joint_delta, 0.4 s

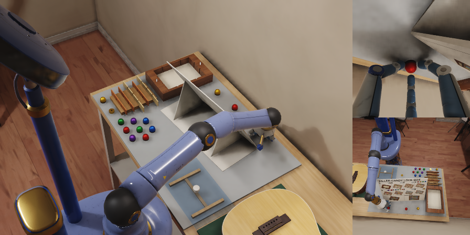R joints -15 76 -26 40 57 55 -119, 774 167 32, 29 39 -87, -25 91 32, 33, tips 0 -24 147, 21 12 147, -21 12 147. Torso joints 532. Base. Camera -175 -678 1441, 36 58 -73, 85 -53 0

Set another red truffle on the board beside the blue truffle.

R501504500495500500502491t500505501i495497500m505497500 B500500500
